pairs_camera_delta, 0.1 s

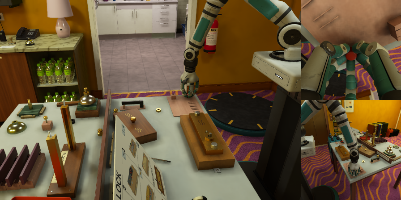R 228 -35 1439, 1 88 47, -20 -46 87, 19, tips 0 -17 147, 17 -6 148, 11 15 148, -10 14 148, -16 -5 148. Base. Camera 662, -1 -88 -47

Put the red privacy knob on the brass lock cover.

position x=+0 y=+1 z=+0 grip=-17 thumb thumb_x=+0 thumb_y=+11 thumb_z=-6 index index_x=-13 index_y=+5 index_z=-9 middle middle_x=-9 middle_y=-13 middle_z=-9 ring ring_x=+9 ring_y=-13 ring_z=-9 little little_x=+16 little_y=+5 little_z=-10 | base forward=+0 left=+0 turn_left=+0.0
